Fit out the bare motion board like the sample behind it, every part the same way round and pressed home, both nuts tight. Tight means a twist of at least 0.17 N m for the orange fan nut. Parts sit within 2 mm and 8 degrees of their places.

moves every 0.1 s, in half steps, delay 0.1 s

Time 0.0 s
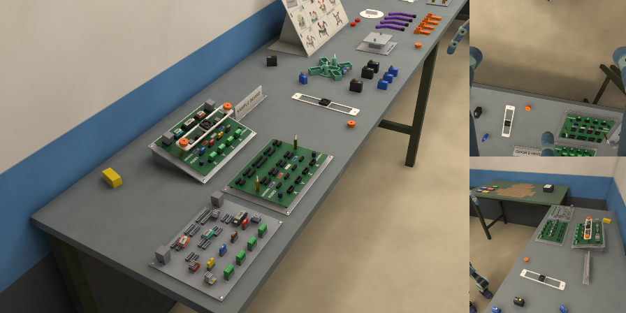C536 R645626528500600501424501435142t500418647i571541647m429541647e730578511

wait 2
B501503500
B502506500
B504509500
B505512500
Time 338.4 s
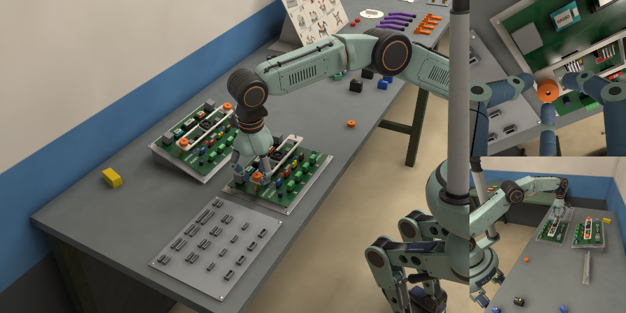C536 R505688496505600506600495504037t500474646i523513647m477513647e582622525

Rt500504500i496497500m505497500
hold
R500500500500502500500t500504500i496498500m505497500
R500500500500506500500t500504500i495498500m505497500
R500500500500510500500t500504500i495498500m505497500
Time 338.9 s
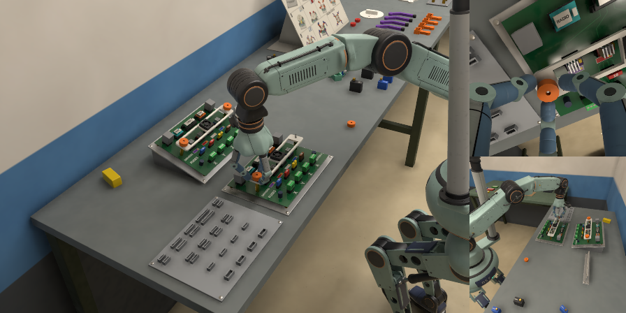C536 R505688496505600506600495502027t500478646i519511647m482511647e582621525

R500500500501520502500t500504500i496497500m505497500
R500500500503558503500t500504500i499499499m501499499
R500500500504594505500t500504498i493496497m507495496
R498500501507610505500t500514493i480491489m519487488
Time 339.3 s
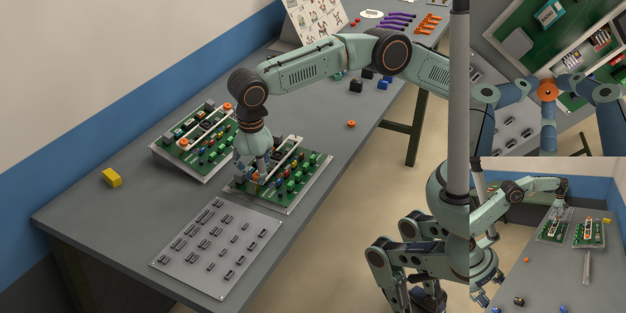C536 R505688496505600506598496480022t500481647i518509647m485510648e582621525

R500500500507614505500t500523487i469485480m529481479
R500500500508614506500t500524485i467485476m530478475
R501498502508616506500i465490476m525476477
R500498500505616506500i465495477m522472477
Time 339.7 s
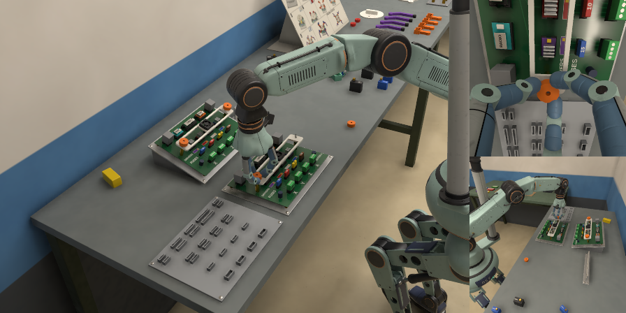C536 R505688496505600506541504409018t500483645i517499645m493515645e582622525

R502496499505614506500t500520489i467501482m515469482
R499494498506616508500t501523487i466504482m515464479
R497494497505614506500t500522488i471498482m518472480
R492494499505614506500t500522487i475499484m515474482
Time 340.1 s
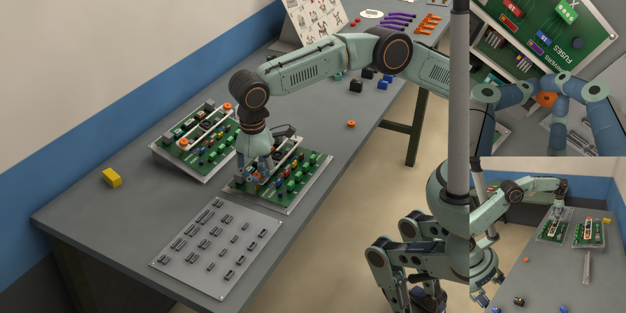C536 R506689496506600506457508410014t500485644i510492641m503516641e582621525

R490492500506616508500t500523487i476500485m511475485
R487494500506614508500m503485494
R489494499506614508500
R488496502506614508500t500522488i476501486m503487494
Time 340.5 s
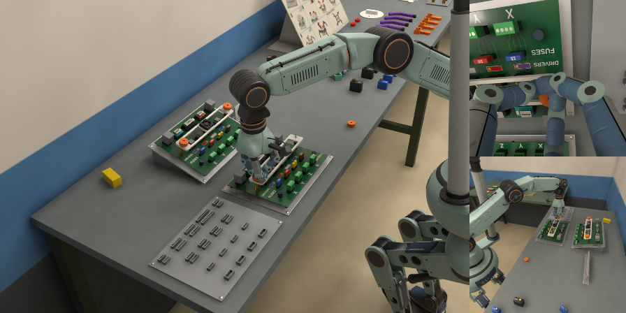C536 R506688496506600506404507474010t500487644i508489639m512504634e582621525

R492500499505614506500t500523486i475501485m505486492
R489502499506616508500t500524486i474501484m507486491
R486502499506616508500t500524486i472500483m509485490
R486502499506614508500t500499502i497515507m484500512
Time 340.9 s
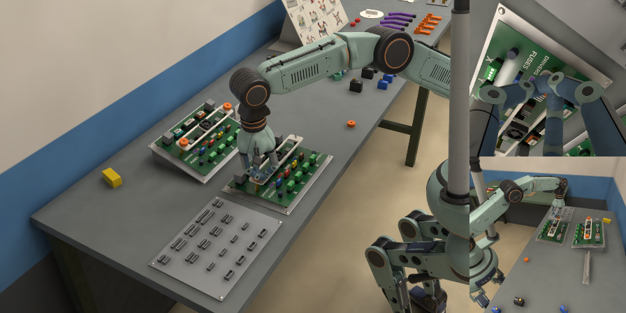C536 R506688496506600506418501557009t500490644i508488640m512503635e582621525

R487504503506614508500m485499512
R488504505506614508500t500500501i496515505m484500510
R494510508507616505500t500512494i484509495m498496501
R496512508508614504500t500523487i471500482m510492490
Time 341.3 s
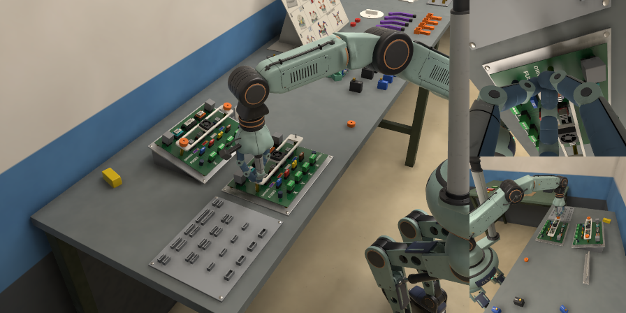C536 R505687495505600505490496599007t500486648i512491646m505498640e582621525

R496512508508614504500t500528482i465496474m518489482
R496512511509614505500i466497476
R497510513509606505500m517488484
R497510515505568503500t500499501i494513504m490503508
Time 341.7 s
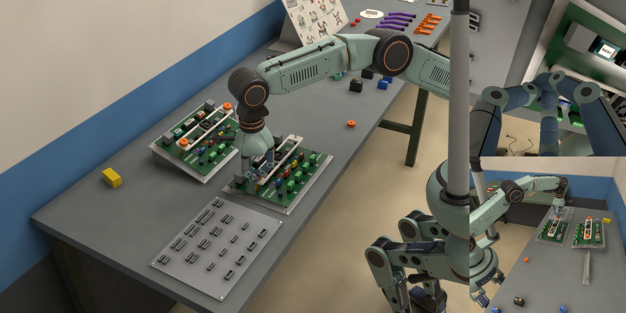C536 R505687494505600505568493573005t500490646i510488643m507499638e582621525

R498508517503524500500t500508496i485509497m497498502
Rt500517490i475503487m507492493
Rt500526483i468499477m516488483
Rt500525483i469498477m516489484
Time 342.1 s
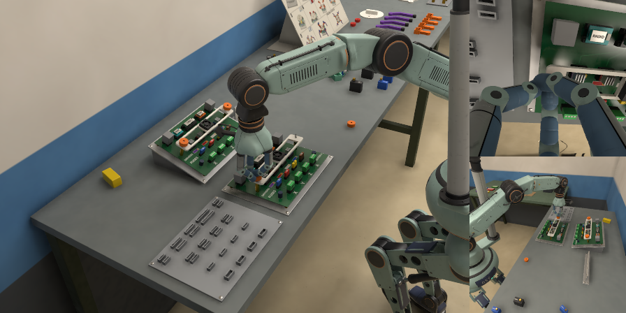C536 R504687495504600505581493558005t500489646i508487642m506499639e582621525

Rt500515490i477502486m505493493
Rt500497498i496513499m485505505
Rt500485501i512523504m471513509
Rt500483502i514524505m470514510
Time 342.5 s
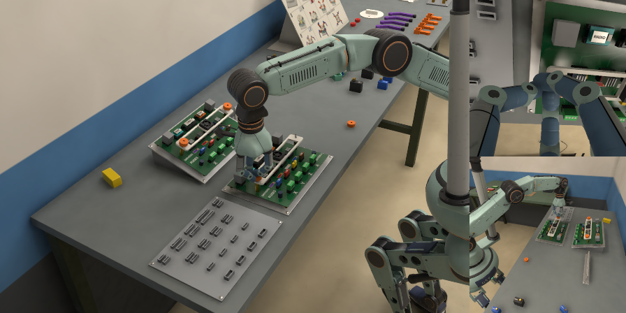C536 R504687495504600505581493558006t500488644i509487641m505500637e582621525

Ri516525507m471514510
R504510502500500497500t500495501i513519505m474515509
Ri504508501m474516508
Ri499502500m474517508
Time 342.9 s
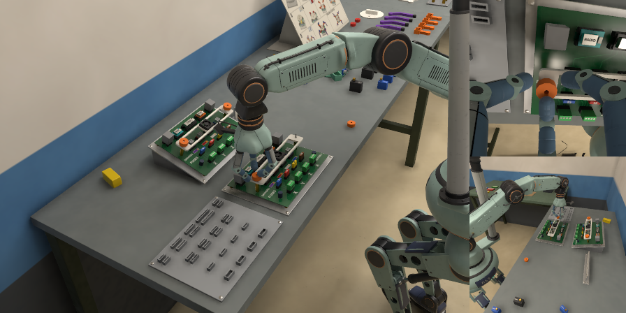C536 R504687497505600505582493557029t500473647i525513647m488506640e582621526

Rm474516509
Rm484510506
Ri499499500m506497500
Rm513493498
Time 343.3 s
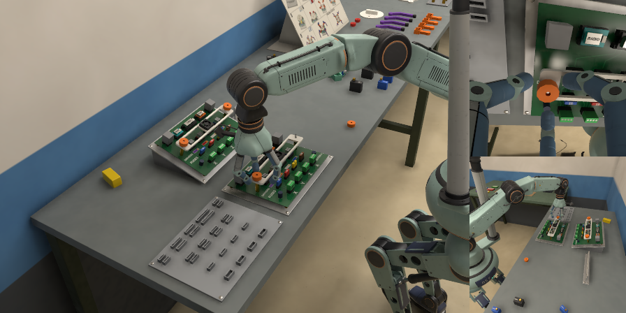C536 R505688496506600506582492557047t500473647i523514647m464521649e582622525

Rm512493497
hold
Rm503498499
hold
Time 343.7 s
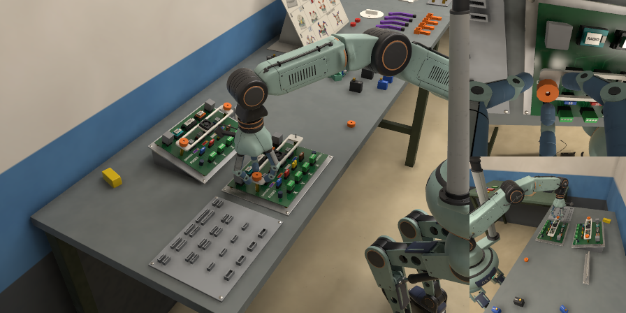C536 R505688496506600506581492558037t500473647i523513647m477513646e582621525

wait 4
R500500500500498500500m499500500
R500500500500494500500
R500500500500484500500
R500500500497448497500
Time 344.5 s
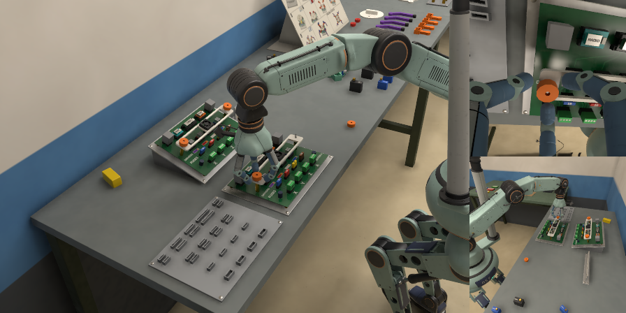C536 R505688497505600506579492560037t500473647i523513647m477513647e582621525

R500500500495408494500
R500502500492388494500
R500500500492384494500
R500498500493386495500
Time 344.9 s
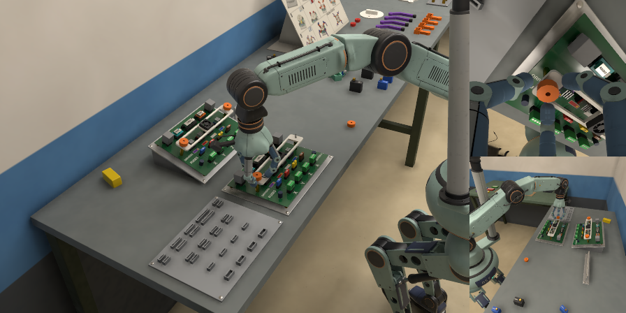C536 R505688496506600506522493597037t500473647i523513647m477513647e582622525

R499500498493386495500
R500500500495384494500
R500500500495386494500
R500500500492386494500
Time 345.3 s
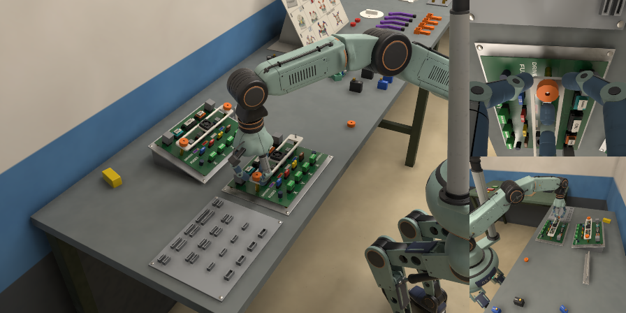C536 R505688496505600506440498580037t500473647i523513647m477513647e582622525

R500500500492386494500
R500500500495384494500
R500500500495386494500
R500500500494386492500
